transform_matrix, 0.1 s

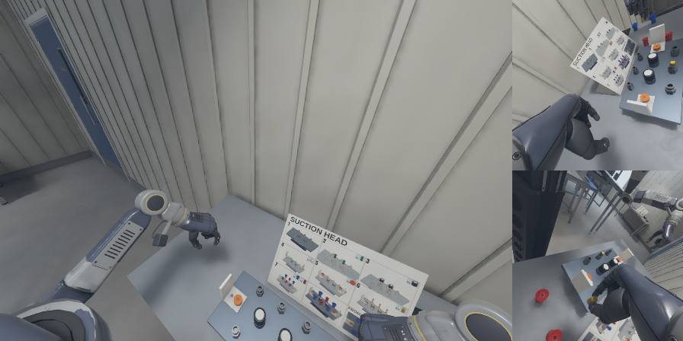R 273 -200 204, 0 -1 -100, -14 99 -1, 1, tips 15 34 124, 17 55 126, 7 45 63, -10 43 56, -22 42 50. L 422 272 242, 0 0 -100, -50 87 0, 22, tips 15 -21 124, 15 -73 125, 6 -43 74, -10 -40 66, -21 -39 60. Base. Camera 119 22 765, 82 21 -54, 25 -97 0
right matrix: -0.990 -0.142 0.003 0.273 -0.142 0.990 -0.009 -0.200 -0.002 -0.009 -1.000 0.204; gripper: 0.001; thumb: 0.015 0.034 0.124; index: 0.017 0.055 0.126; middle: 0.007 0.045 0.063; ring: -0.010 0.043 0.056; little: -0.022 0.042 0.050
left matrix: -0.867 -0.499 0.003 0.422 -0.499 0.867 0.001 0.272 -0.003 0.000 -1.000 0.242; gripper: 0.022; thumb: 0.015 -0.021 0.124; index: 0.015 -0.073 0.125; middle: 0.006 -0.043 0.074; ring: -0.010 -0.040 0.066; little: -0.021 -0.039 0.060
base: 0.000 0.000 0.000

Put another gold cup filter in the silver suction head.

right matrix: -0.968 -0.252 0.001 0.255 -0.252 0.968 0.000 -0.151 0.000 0.000 -1.000 0.205; gripper: 0.000; thumb: 0.017 0.047 0.120; index: 0.018 0.044 0.121; little: -0.022 0.042 0.051
left matrix: -0.867 -0.499 0.003 0.423 -0.499 0.867 0.000 0.272 -0.003 -0.001 -1.000 0.242
